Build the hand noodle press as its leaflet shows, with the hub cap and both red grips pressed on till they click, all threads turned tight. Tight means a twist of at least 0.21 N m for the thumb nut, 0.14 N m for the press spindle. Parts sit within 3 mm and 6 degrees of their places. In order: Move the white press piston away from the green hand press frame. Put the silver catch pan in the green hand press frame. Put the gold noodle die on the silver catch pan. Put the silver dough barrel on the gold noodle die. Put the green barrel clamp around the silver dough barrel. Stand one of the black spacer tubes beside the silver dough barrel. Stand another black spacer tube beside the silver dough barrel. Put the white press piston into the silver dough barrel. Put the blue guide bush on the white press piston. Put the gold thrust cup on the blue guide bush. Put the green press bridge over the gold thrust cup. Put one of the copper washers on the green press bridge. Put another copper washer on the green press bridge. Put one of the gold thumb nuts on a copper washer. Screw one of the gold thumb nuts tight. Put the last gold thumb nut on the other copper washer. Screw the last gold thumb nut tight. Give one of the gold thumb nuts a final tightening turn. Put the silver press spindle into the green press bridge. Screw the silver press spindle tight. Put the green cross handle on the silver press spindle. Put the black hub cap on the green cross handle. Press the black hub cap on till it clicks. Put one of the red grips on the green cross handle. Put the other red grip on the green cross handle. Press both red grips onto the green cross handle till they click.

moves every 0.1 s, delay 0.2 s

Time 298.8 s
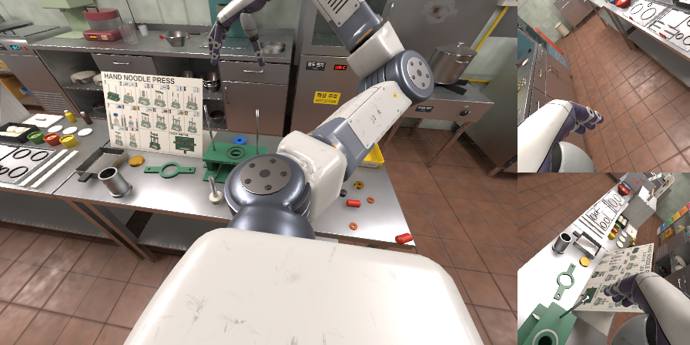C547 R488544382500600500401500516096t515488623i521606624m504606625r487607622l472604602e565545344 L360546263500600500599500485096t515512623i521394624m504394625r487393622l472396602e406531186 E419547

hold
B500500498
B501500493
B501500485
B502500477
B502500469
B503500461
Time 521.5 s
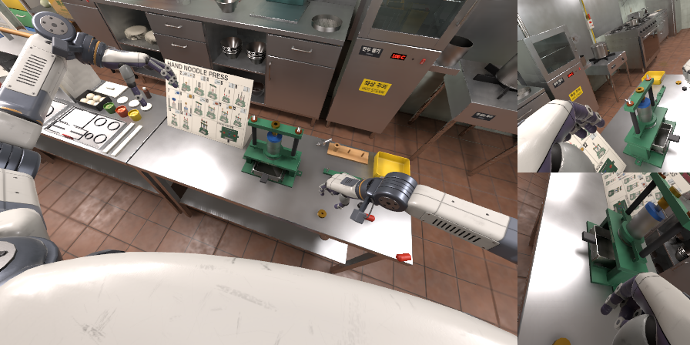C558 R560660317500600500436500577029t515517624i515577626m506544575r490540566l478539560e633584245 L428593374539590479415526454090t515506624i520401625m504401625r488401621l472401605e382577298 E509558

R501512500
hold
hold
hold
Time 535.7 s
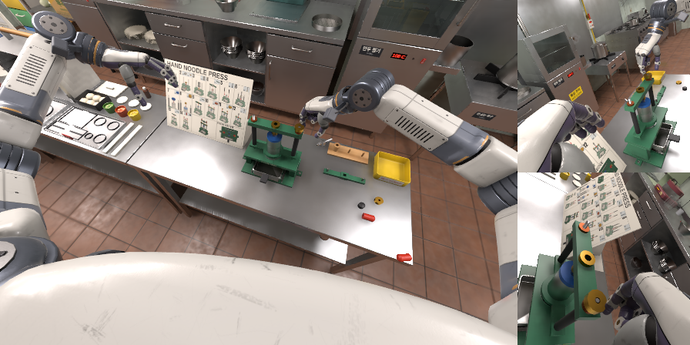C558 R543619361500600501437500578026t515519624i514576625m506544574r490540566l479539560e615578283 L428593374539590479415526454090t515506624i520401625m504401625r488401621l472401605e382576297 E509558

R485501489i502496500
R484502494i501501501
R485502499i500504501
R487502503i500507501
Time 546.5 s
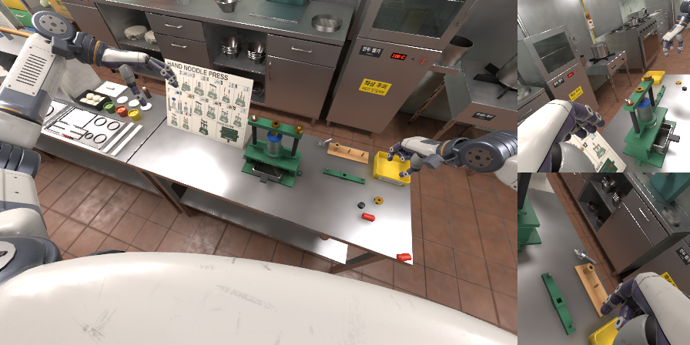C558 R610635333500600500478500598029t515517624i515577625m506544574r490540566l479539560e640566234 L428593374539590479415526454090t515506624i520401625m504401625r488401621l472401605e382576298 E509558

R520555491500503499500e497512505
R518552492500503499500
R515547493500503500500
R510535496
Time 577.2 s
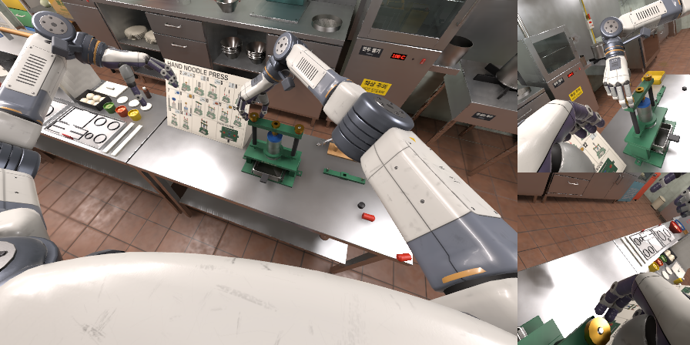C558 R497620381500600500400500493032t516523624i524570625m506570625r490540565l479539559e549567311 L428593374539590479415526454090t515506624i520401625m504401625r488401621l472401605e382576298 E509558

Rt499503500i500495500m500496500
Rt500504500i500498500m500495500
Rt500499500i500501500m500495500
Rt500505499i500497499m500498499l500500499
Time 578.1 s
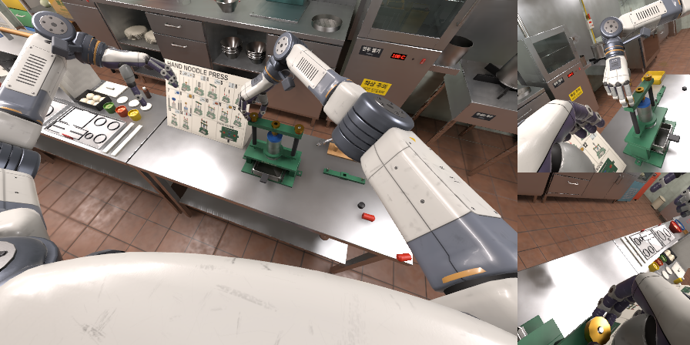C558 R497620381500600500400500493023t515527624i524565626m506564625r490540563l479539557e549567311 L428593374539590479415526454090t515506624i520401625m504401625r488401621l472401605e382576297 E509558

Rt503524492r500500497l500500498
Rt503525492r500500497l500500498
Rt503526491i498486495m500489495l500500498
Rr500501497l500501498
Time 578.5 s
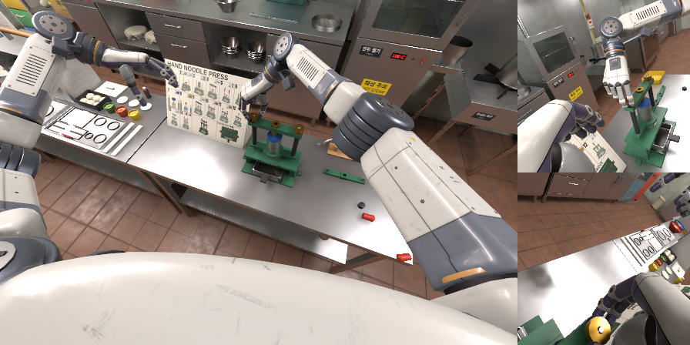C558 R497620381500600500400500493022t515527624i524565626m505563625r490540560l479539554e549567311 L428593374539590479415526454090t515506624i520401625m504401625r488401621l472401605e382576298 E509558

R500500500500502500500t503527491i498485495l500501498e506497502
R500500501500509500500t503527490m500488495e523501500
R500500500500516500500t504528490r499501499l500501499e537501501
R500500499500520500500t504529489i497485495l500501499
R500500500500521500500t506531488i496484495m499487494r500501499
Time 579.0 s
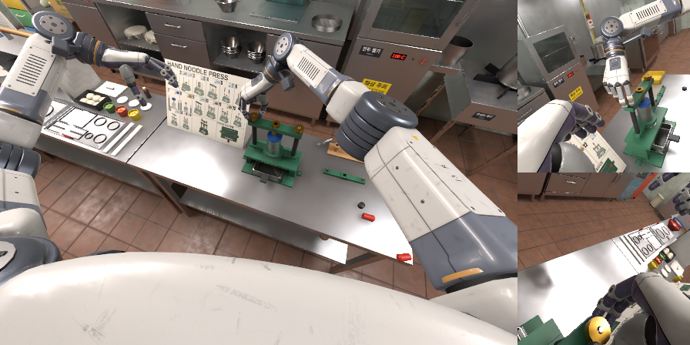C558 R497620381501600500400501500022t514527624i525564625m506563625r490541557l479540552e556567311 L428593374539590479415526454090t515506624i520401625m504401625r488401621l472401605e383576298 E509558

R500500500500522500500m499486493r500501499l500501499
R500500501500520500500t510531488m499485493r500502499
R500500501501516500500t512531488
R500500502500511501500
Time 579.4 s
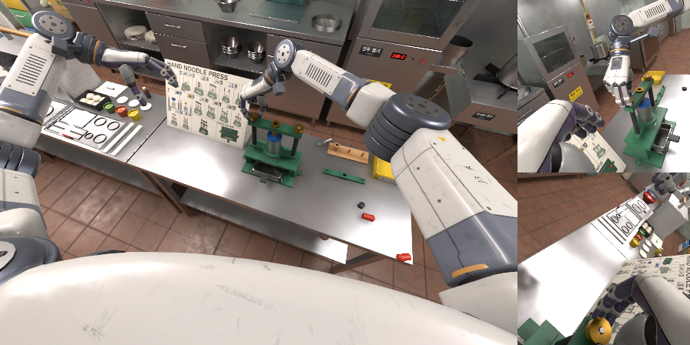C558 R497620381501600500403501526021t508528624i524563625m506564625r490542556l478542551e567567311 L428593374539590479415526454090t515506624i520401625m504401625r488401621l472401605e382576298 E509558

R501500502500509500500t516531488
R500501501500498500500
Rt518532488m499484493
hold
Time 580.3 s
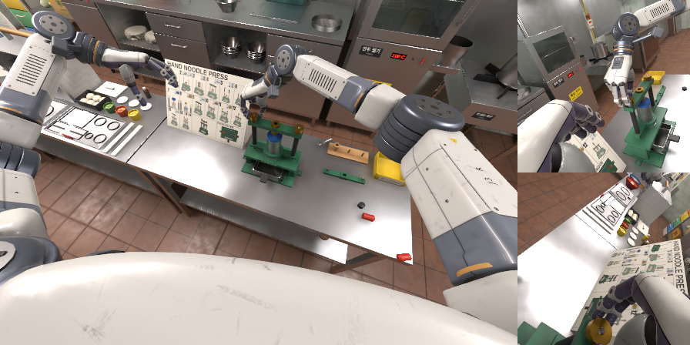C558 R496620381500600500406500533021t509527624i524563625m506564625r490543556l478542551e569567310 L428593374539590479415526454090t515506624i520401625m504401625r488401621l472401605e382576298 E509558

Rt500497500i500504500m500504500
Rt503492500i500510500m500509500r500499502l500499501
R500500500t506490500i500513500m500511500r500498504l500498504
Rt506493500i500508500m500507500r500496505l501497504
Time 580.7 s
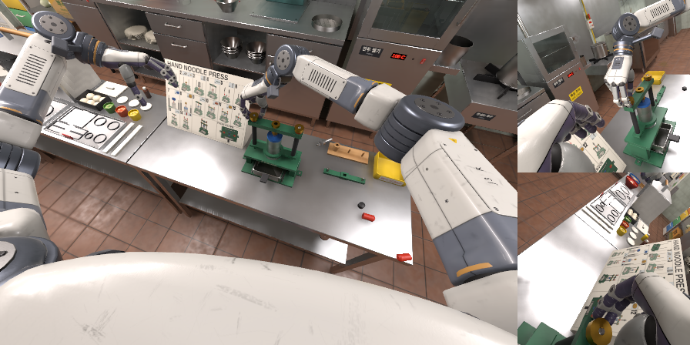C558 R496620380500600500406500534031t508523624i524568625m506569625r490543556l478542551e569567310 L428593374539590479415526454090t515506624i520401625m504401625r488401621l472401605e382576298 E509558

Rt504498500r500499506l501499505
Rt502501500r500500504
Rr500501503l500500503
Rr500500502
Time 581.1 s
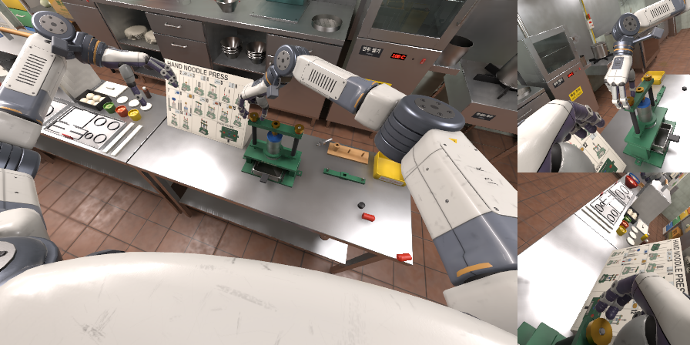C558 R496620380500600500406500534044t514517624i524576625m506576625r490541563l478540556e569567310 L428593374539590479415526454090t515506624i520401625m504401625r488401621l472401605e382576298 E509558

Rr500500502l500500502
hold
Rr500500501l501500501
hold
R500499500
R500495500
R501489500500499500500
R507481497500497500500
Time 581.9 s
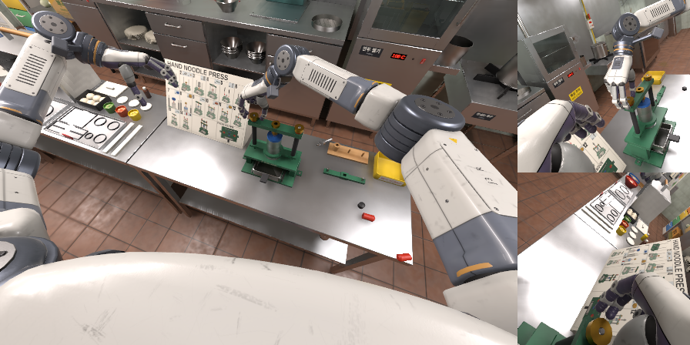C558 R496620380500600500406500534044t514517624i524576625m506576625r490541566l479539559e569567310 L428593374539590479415526454090t515506624i520401625m504401625r488401621l472401605e382576298 E509558

R516476494500493500500
R531482489500488500500
R543493484499483500500e532498493
R551502481499480500500
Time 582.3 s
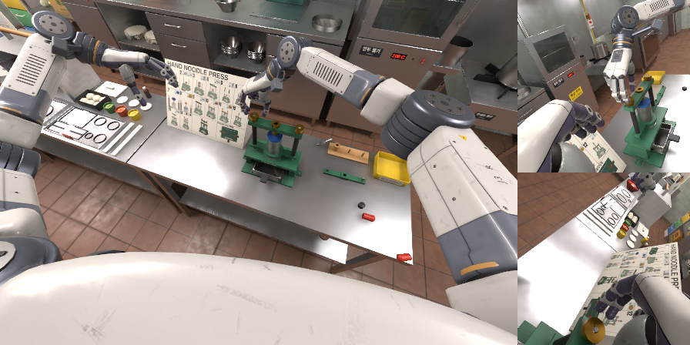C558 R499614379500600500405500531044t514517624i524576625m506576625r490541566l479539559e572564310 L428593374539590479415526454090t515506624i520401625m504401625r488401621l472401605e383576297 E509558

R552504481499479500500
R551504481499479500500
R549505482499480500500
R541508485500484500500
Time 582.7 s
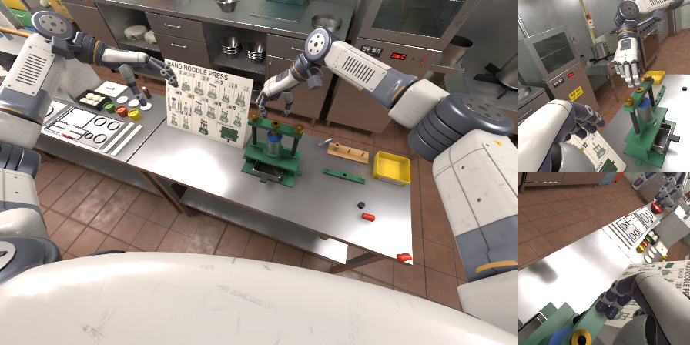C558 R518613372501600500400501504044t514517624i524576625m506576625r490541566l479539559e587566306 L428593374539590479415526454090t515506624i520401625m504401625r488401621l472401605e382576298 E509558

R531515488499488500500
R518518493499492500500
R508517497e501505498
R501511499
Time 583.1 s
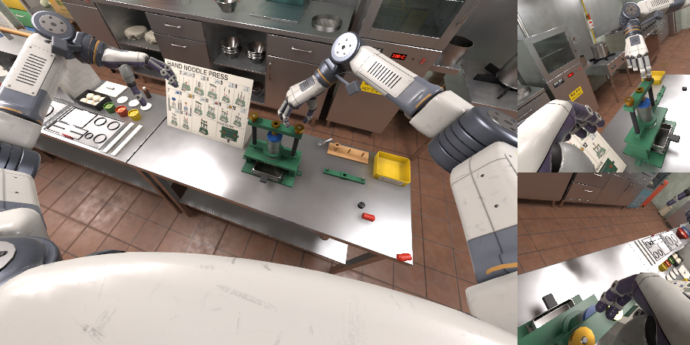C558 R533617367500600500401500484044t514517624i524576625m506576625r490541566l479539559e593569302 L428593374539590479415526454090t515506624i520401625m504401625r488401621l472401605e382576298 E509558

hold
hold
R500500500
hold
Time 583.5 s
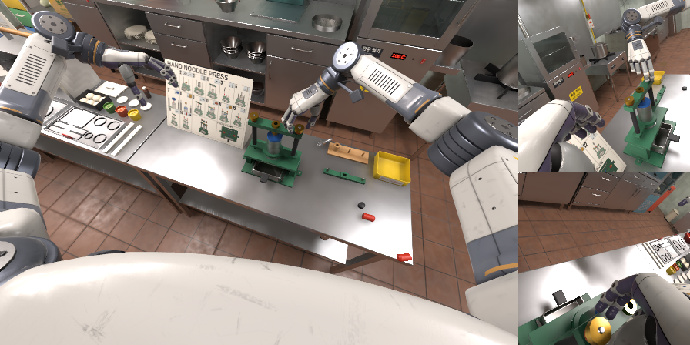C558 R534620366500600500402500482044t514517624i524576625m506576625r490541566l479539559e593569302 L428593374539590479415526454090t515506624i520401625m504401625r488401621l472401605e382576297 E509558

hold
hold
hold
R500500500
hold
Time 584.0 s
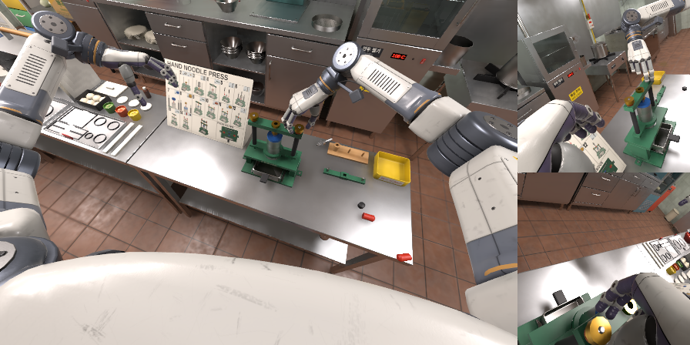C558 R534620366500600500402500482044t514517624i524576625m506576625r490541566l479539559e593569302 L428593374539590479415526454090t515506624i520401625m504401625r488401621l472401605e382576298 E509558

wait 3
R501500500
R501500501501500500500
Rt501505500i500495500m500495500
hold
Ri500495500m501495500
Rt500503500i500495500m501495500
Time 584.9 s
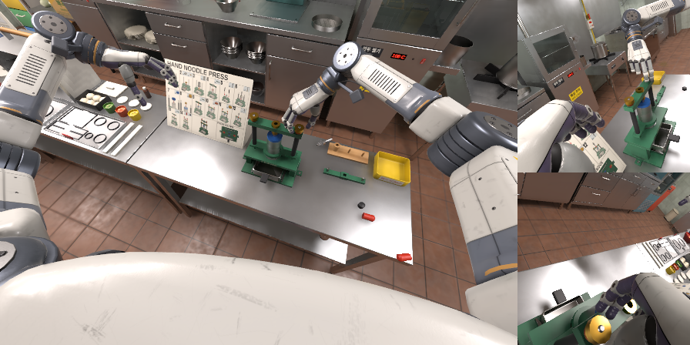C558 R534620367500600500402500482039t515519624i524573625m506573625r490541566l479539559e593570302 L428593374539590479415526454090t515506624i520401625m504401625r488401621l472401605e382576298 E509558

Rt500503500i500495500m500495500
Rt500503500i500495500m500495500
Rt500503500i499500500m500495500
Rt500503501m500500499
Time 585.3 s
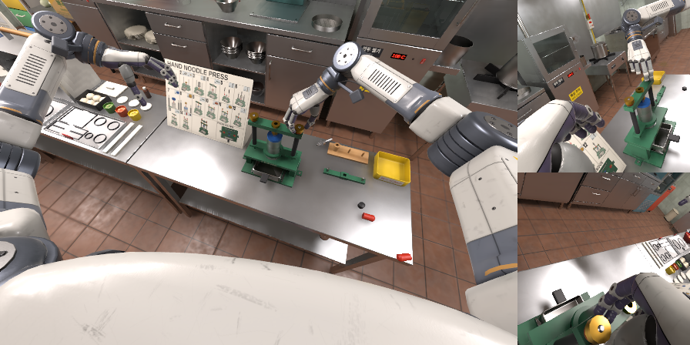C558 R534620367500600500402500482030t515523624i524568626m507568625r490541566l479539559e593570302 L428593374539590479415526454090t515506624i520401625m504401625r488401621l472401605e382576298 E509558

Rt500504500m500501499
Rt499500500i500498500m500498500
Rt500507498i500494499m500493499r500500499l500500499
Rt501515495i499489497m499488496r500500497l500500497
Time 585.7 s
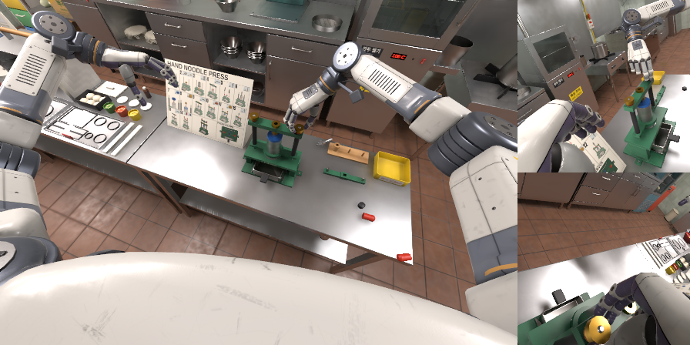C558 R534620367500600500402500482027t515526625i523569626m506567625r490541566l479539559e593570302 L428593374539590479415526454090t515506624i520401625m504401625r488401621l472401605e382576298 E509558

Rt502522493i499487496m499487495
Rt502524492r500500497l501500497
Ri498487496m500488495r500500497l501501498
Rt503525491i498486496l501501498
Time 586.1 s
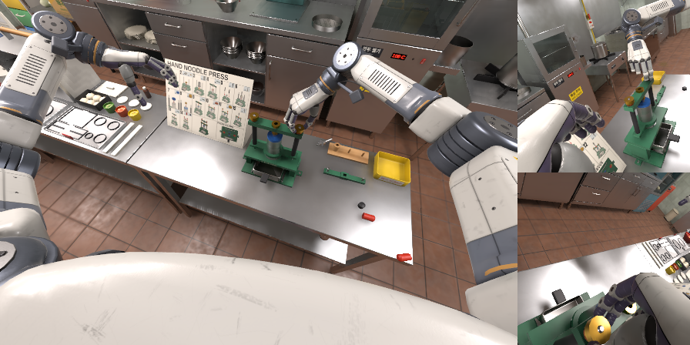C558 R534620367500600500402500482022t515528624i524566625m506564625r490541563l479539556e593570302 L428593374539590479415526454090t515506624i520401625m504401625r488401621l472401605e383576297 E509558

Rt503528489i498484495m500486494r500500497l500500498
Rt503529489l500500498
Rr500501497l500500498
Rt503528489l500501498
hold
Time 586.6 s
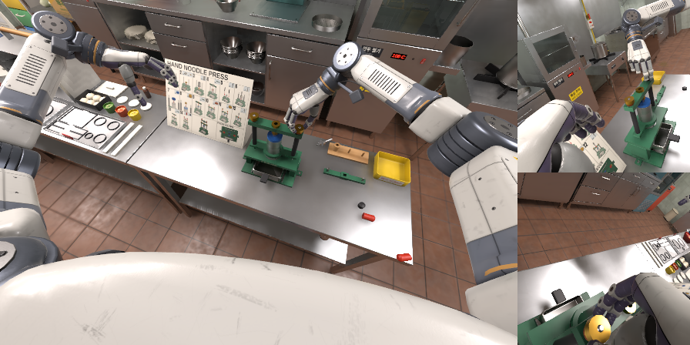C558 R534620367500600500402500482022t515529624i524566625m507564625r490541559l479540553e593570302 L428593374539590479415526454090t515506624i520401625m504401625r488401621l472401605e382576297 E509558

R500500499500501500500r499501498
R500500499500507500500
R500500499500514500500i497484495l500501499
R500500499500519501500
R500500499500520501500
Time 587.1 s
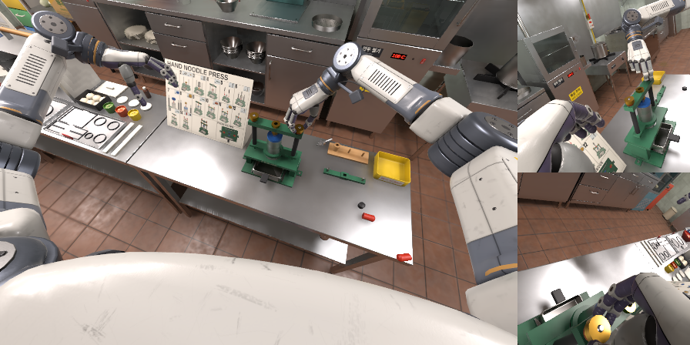C558 R534620367500600500401500488022t514528624i525566625m507564625r490542556l478541551e595570301 L428593374539590479415526454090t515506624i520401625m504401625r488401621l472401605e382576297 E509558

R500500500500520500500
R500500500500521500500t509529489m499484493r500501500e517495491
R500500501500521500500
R501500501500521500500
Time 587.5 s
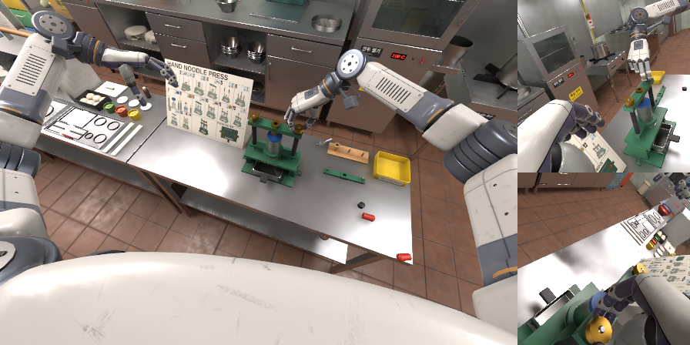C558 R534621366500600500401500513021t509529623i524564625m507565625r490542556l478542551e602570297 L428593374539590479415526454090t515506624i520401625m504401625r488401621l472401605e382576298 E509558

R500500500500517500500t512529489
R500500500500512500500
R500500500500508500500t513529489
R500500500500507500500
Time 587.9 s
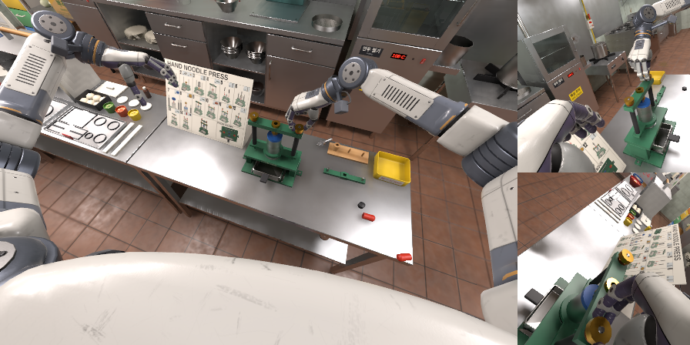C558 R534620366500600500407500537021t510529623i524564625m508565625r490543556l478542551e606568295 L428593374539590479415526454090t515506624i520401625m504401625r488401621l472401605e382576298 E509558

R500500500500508500500t514529488
R500500500500508500500
R500500500500507500500
R500500500501507500500
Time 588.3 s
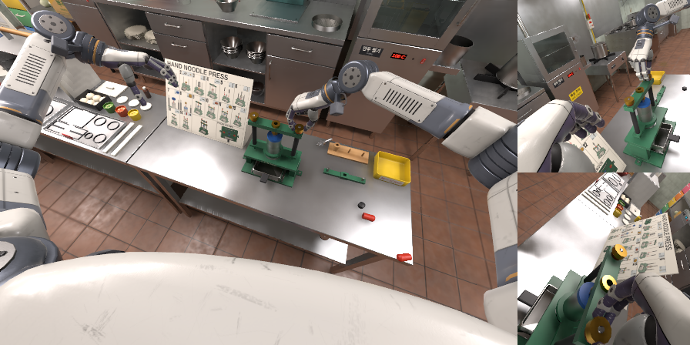C558 R534620366500600500411500545021t511528623i524564625m508565625r490543556l478542551e607568294 L428593374539590479415526454090t515506624i520401625m504401625r488401621l472401605e382576298 E509558

R500499500500507500500t514529488
R500500500500499500500
hold
hold
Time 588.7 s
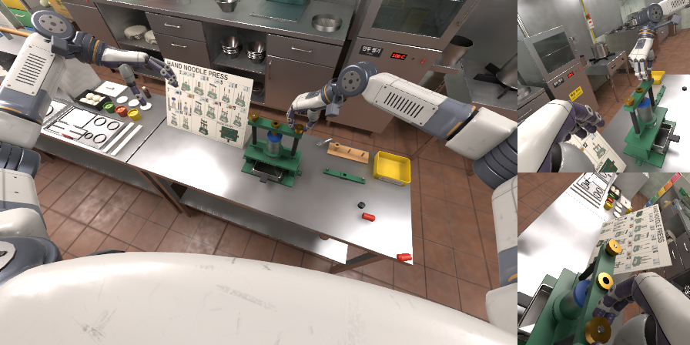C558 R534620367500600500415500552021t512528623i524565625m508564625r490543556l478542551e608567293 L428593374539590479415526454090t515506624i520401625m504401625r488401621l472401605e382576298 E509558

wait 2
Rt511524492i497488496m498488495
Rt504509498i499495499m499495498
Rt500499500i500501500m500501500
Rt500497500i500503500m501503500
Rt501496500i500505500m501505500
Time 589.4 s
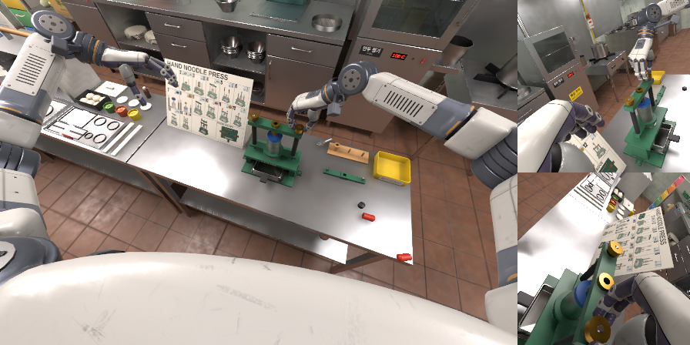C558 R534620367500600500412500548023t513527624i524566625m507564625r490543556l478542551e608568293 L428593374539590479415526454090t515506624i520401625m504401625r488401621l472401605e382576298 E509558

Rt502490500i500511500m500512500r500499502l500499501
Rt502491500i500508500m499510500r500498506l501498505
Rt501495500m499505500r500499504l500498504
Rr500499503l501498504
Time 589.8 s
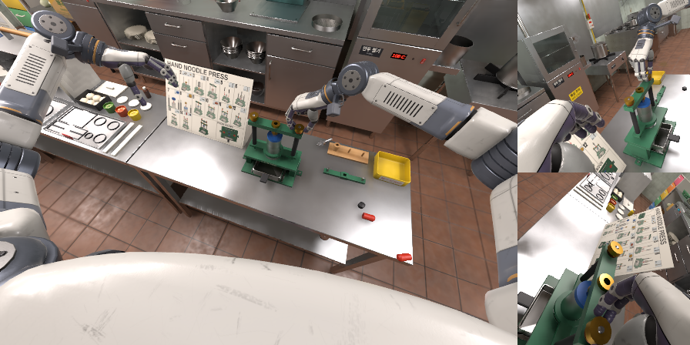C558 R534620366500600500413500549039t514520624i524574625m508573625r490542557l478541551e608568294 L428593374539590479415526454090t515506624i520401625m504401625r488401621l472401605e382576298 E509558

Rr500498504l500499504
hold
Rl500501503
Rr500500502l501500502
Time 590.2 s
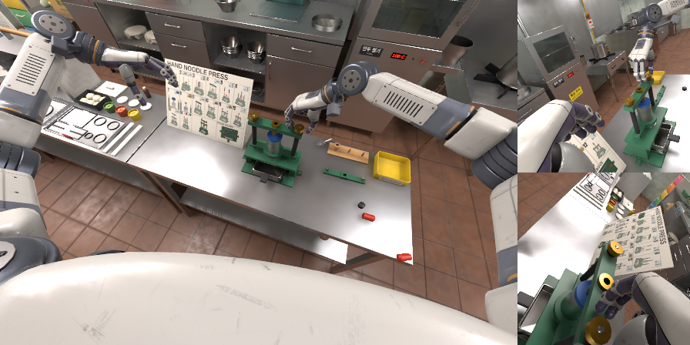C558 R534620366500600500413500549044t514517624i524576625m507576625r490540563l478539557e608568293 L428593374539590479415526454090t515506624i520401625m504401625r488401621l472401605e382576298 E509558

Rr500501501
Rr500501501
hold
hold
R499500499
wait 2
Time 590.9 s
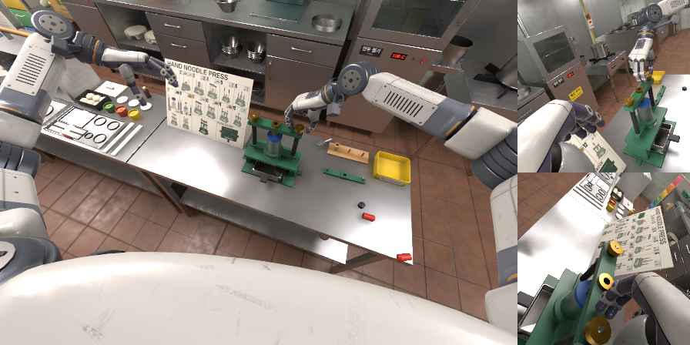C558 R534620367500600500413500549044t514517624i524576625m507576625r490540566l479539560e608568293 L428593374539590479415526454090t515506624i520401625m504401625r488401621l472401605e382576298 E509558

hold
R500499499
Rt501505501i499495500m499495500
hold
Ri500495500m500495500
Rt500505500i500495500m500495500
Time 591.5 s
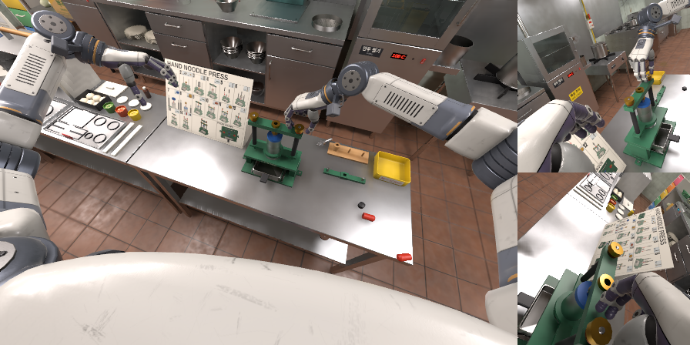C558 R534620366500600500413500549039t515519624i524574625m506573625r490540566l479539560e608568293 L428593374539590479415526454090t515506624i520401625m504401625r488401621l472401605e382576298 E509558

Rt500505500i500495500m500495500
Rt500505500i500495500m500495500
Rt500501500i500495500m500495500
Ri500495500m500500499
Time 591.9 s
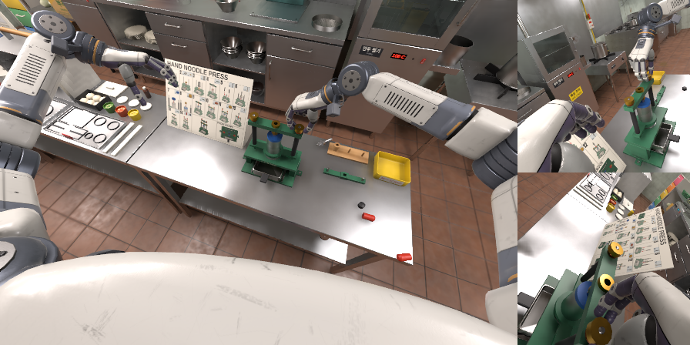C558 R534620366500600500413500549028t515524625i524567625m506567625r490540566l479539560e608568293 L428593374539590479415526454090t515506624i520401625m504401625r488401621l472401605e382576298 E509558

Rt500507498i500498499m500497498
Rt501520495i499493498m500492497r500501498l500500498
Rt503530490i498488496m500487496r500500497l501500497
R500500500t502524493i498490497m500490497r500500497
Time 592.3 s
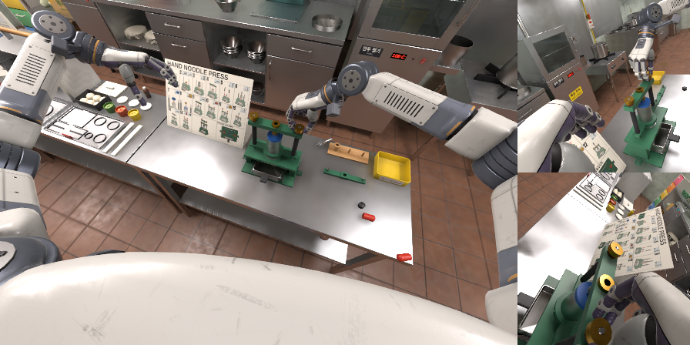C558 R534620366500600500413500549025t515526624i524565625m506566625r490540565l479539559e608568293 L428593374539590479415526454090t515506624i520401625m504401625r488401621l472401605e382576298 E509558

Ri498489497m499489496r500500497l501501497
Rr500500497
Rt502524492r500500497l500500498
Rt503525491i499488496m500489495r500500497l500500498
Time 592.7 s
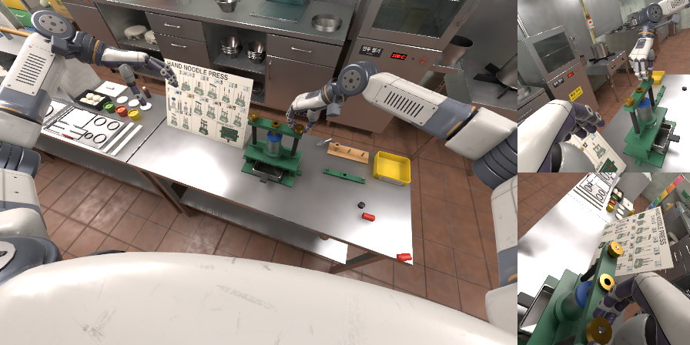C558 R534620366500600500413500549023t515527624i524565625m506565625r490540561l479540556e608568293 L428593374539590479415526454090t515506624i520401625m504401625r488401621l472401605e382576298 E509558

Rt503526491m500488495l500500498
Rr500501497l500501498
Rt503527491i498488496l500501498
R500500500500501499500i497487496
R499500500500505499500t503528490m499487495r499501499l500501499
